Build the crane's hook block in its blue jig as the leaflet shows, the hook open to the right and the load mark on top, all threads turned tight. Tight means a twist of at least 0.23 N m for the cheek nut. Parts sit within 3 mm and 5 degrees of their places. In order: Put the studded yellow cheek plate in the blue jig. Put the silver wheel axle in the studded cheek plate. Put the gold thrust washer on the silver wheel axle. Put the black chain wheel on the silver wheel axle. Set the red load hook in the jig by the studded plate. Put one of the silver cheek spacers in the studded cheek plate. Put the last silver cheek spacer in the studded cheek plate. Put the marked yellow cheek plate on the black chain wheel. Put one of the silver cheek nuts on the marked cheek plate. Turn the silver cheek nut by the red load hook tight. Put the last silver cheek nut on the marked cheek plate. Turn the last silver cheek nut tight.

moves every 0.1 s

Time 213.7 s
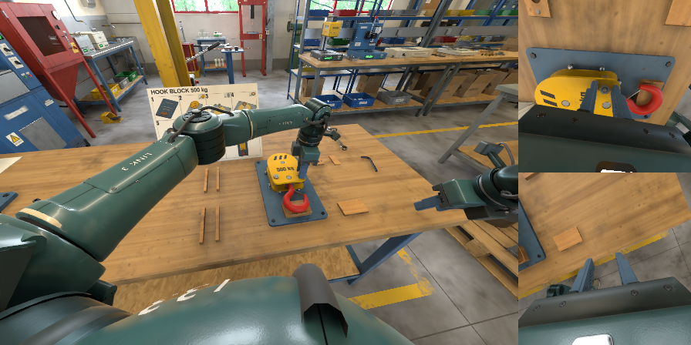C543 R606589315502592539600500496040e636547225 L540603360500600498510498401025e475544323 E514543

L500500500502440500500
L500500500501440500500
L500500500501441500500
L500500500501441501500
L500500500501441501500
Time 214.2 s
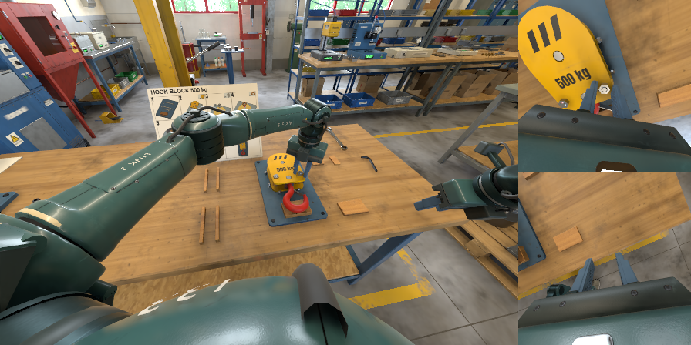C543 R606589315502592539600500496040e636547225 L539603360500600499593500464025e475544323 E514543

L500500500501441500500
L500500500501441500500
L500500500501441500500
L500500500501441501500
L500500500501441501500e501504499
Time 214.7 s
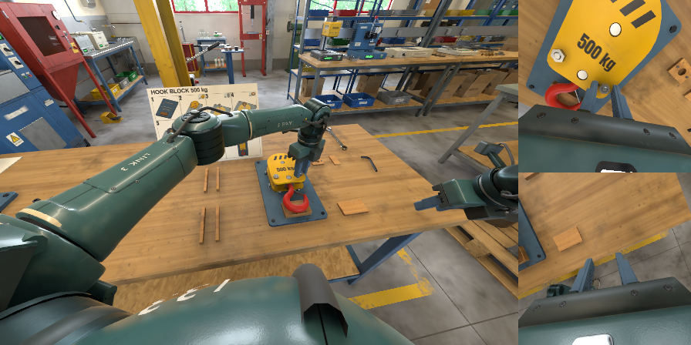C543 R606589315501592539600500496040e636547225 L539603360500600498575501566025e475544323 E514543

L500500500501444501484
L500500500501463500500
L500500500501485500500
hold
L500500500500503500500
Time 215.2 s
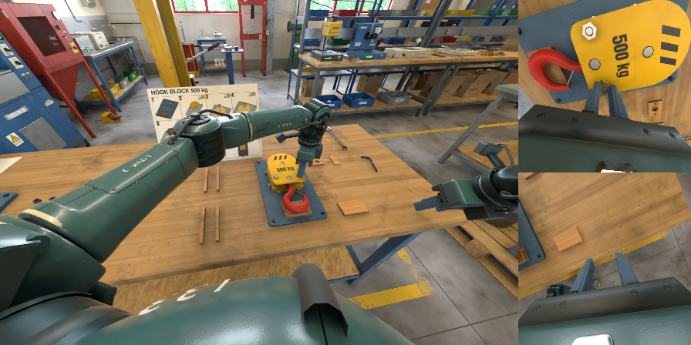C543 R606589315502592539600500496040e636547225 L539603360500600499529501596016e475545323 E514543

L500500500500522500500
L500500500499543500500
L500500500499555500500
L500500500498558500500
L500500500498558500500
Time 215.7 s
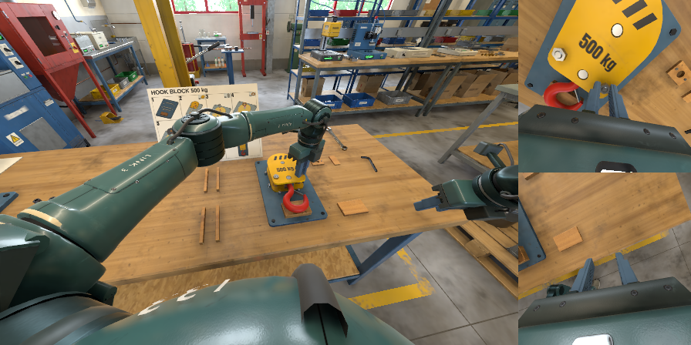C543 R606589315502592539600500496040e636547225 L539603360500600499586501551016e474545323 E514543

L500500500498558500500
L500500500498558500500
L500500500498557500500
L500500500499557500500
L500500500499558500500
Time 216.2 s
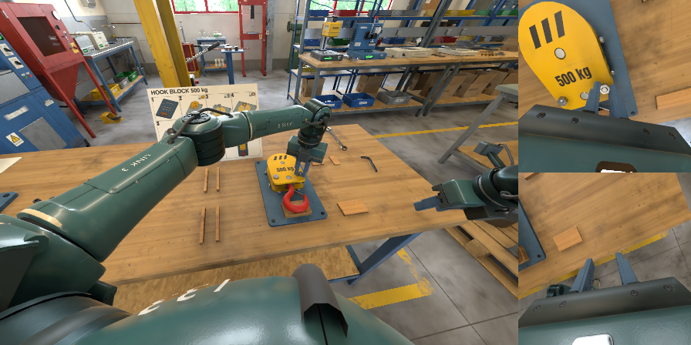C543 R606589315502592539600500496040e636547225 L539603360500600499586500450016e474545323 E514543

L500500500498558500500
L500500500498558500500
L500499500498558500500
L500499500498558499500
L500499500498558499500
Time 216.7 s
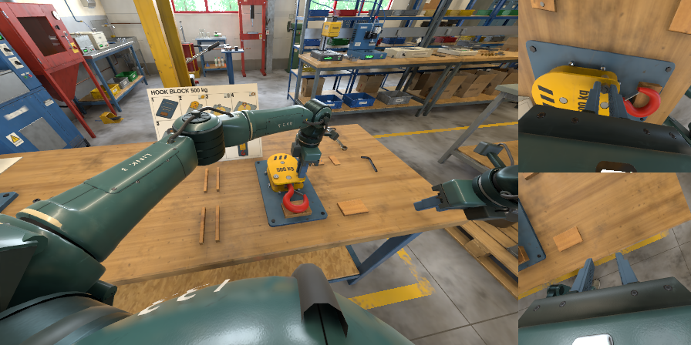C543 R606589315501592539600500496040e636547225 L539603360500600499497499400016e474544323 E514543

L500499500498558500500
L500499500498558500500
L500499500498557500500
L500499500498557500500
L500499500498555500500
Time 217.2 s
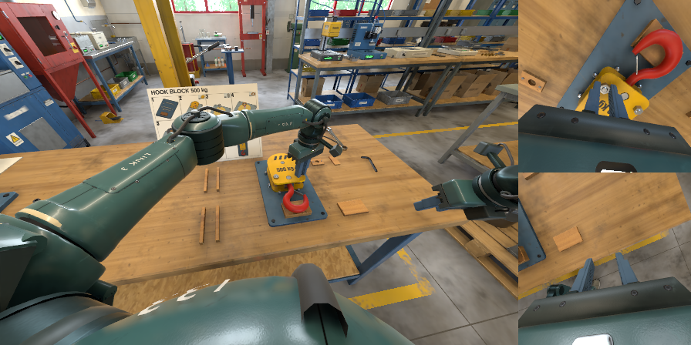C543 R606589315502592539600500496040e636547225 L539604360500600499411499454016e474544323 E514543

L500499500499537500500
hold
hold
hold
L500499500500500500500
L500499500500502500500
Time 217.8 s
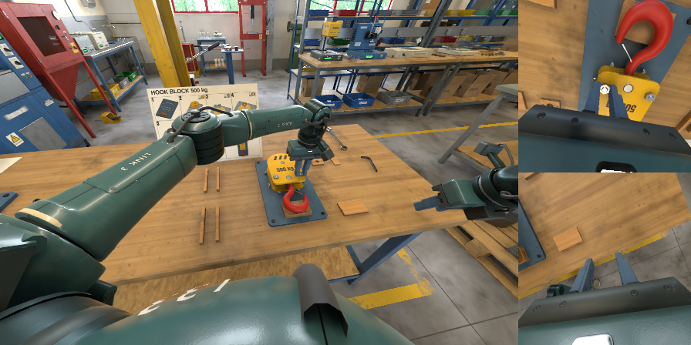C543 R606589315501592539600500496040e636547225 L539604360500600499401500485016e474544323 E514543

L500499500499512500500
L500499500499525500500
L500499500499531500500
L500499500499531500500
L500499500499529500500
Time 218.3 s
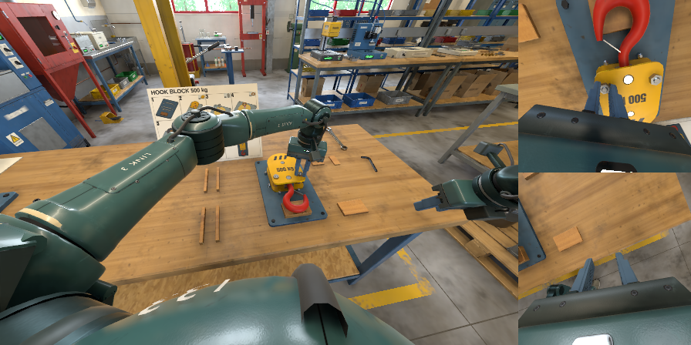C543 R606589315501592539600500496040e636547225 L539604360500600499405500531016e474544323 E514543

L500499500499527500500
L500499500499524500500
L500499500499521500500
L500499500500518500500
L500499500500515500500
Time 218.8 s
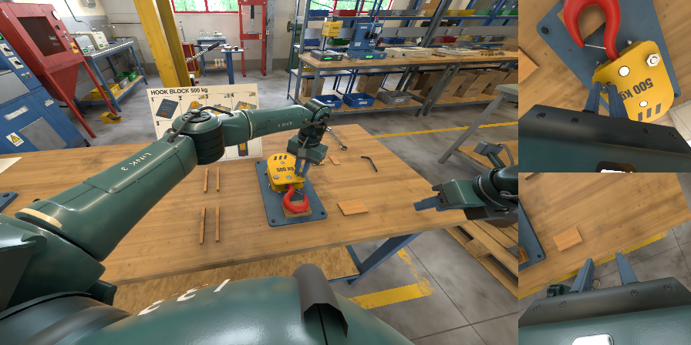C543 R606589315501592539600500496040e636547225 L539604360500600499423501564016e475544323 E514543

L500499500500509500500
hold
hold
L500499500500502500510
L500499500500502500509
hold
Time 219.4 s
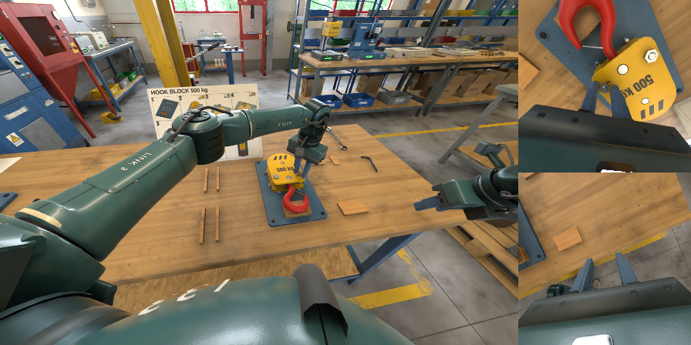C543 R606589315502592539600500496040e636547225 L539603360500600499426501567025e475544323 E514543

hold
L500496500
L500487500
L500478500501497499500
L499472500502491497500
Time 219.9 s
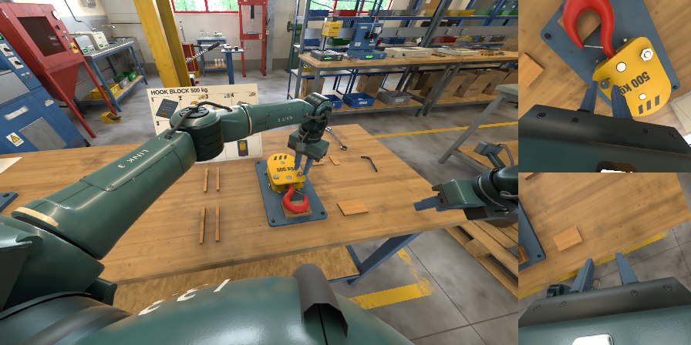C543 R606589315501592539600500496040e636547225 L540598360500600499426501567025e474541324 E514543

L496469501504485495500
L491467501506479493500
L481469501507474491500
L467473501507472490500
L455481501507473490500
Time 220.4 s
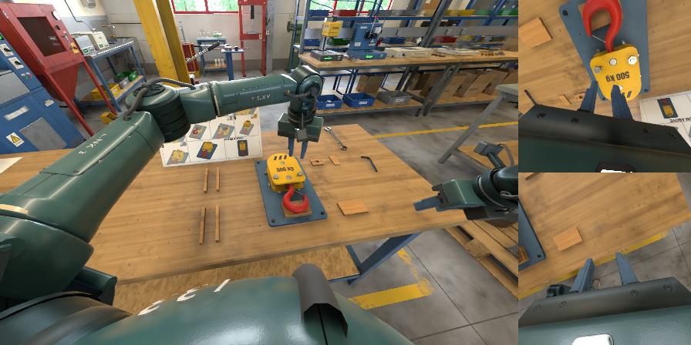C543 R606589315501592539600500496040e636547225 L531582360512599512406507533025e454533327 E514543

L449491500506475491500
L451498499505478492500
L457500499504481494500
L466500499503485496500
L476500499502489497500
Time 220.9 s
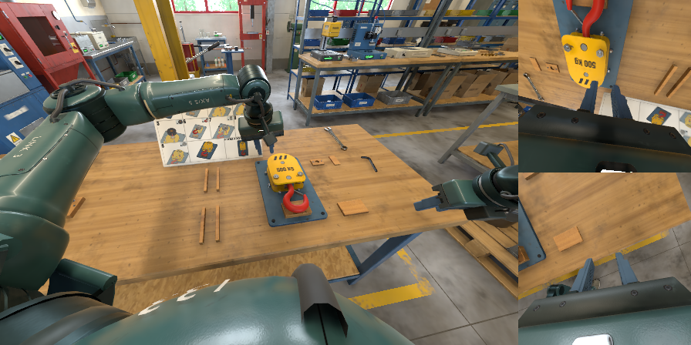C543 R606589315501592539600500496040e636547225 L507579360517595527402519497025e426533324 E514543

L485500500501493498500
hold
hold
hold
hold
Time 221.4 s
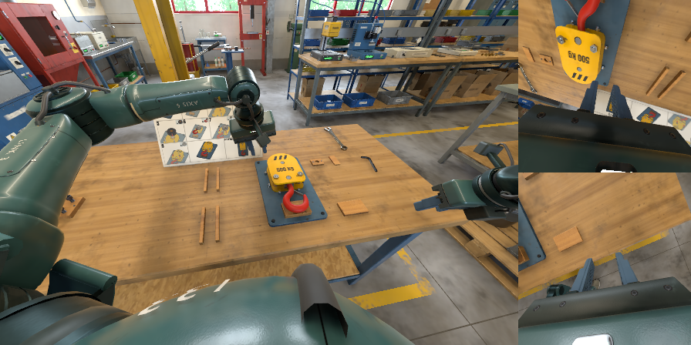C543 R606589315501592539600500496040e636547225 L503579360517594529403520491025e422534323 E514543

hold
hold
hold
hold
hold
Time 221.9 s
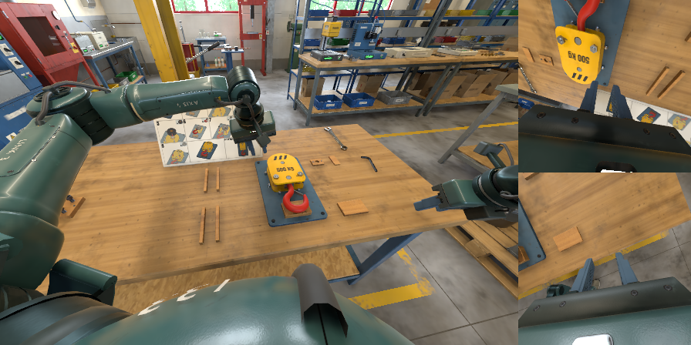C543 R606589315501592539600500496040e636547225 L504579360517594529403520491025e422534323 E514543

hold
hold
hold
hold
hold
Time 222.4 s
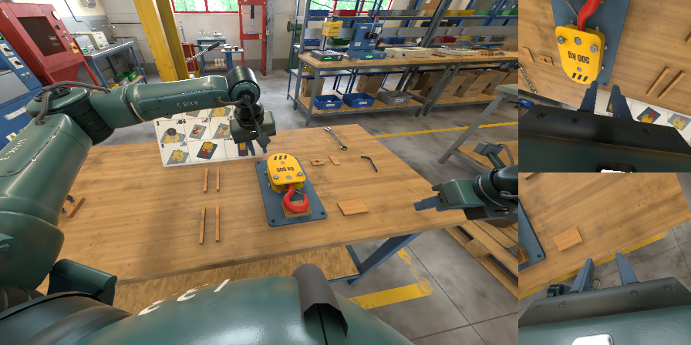C543 R606589315501592539600500496040e636547225 L504579360517594529403520491025e422534323 E514543

done
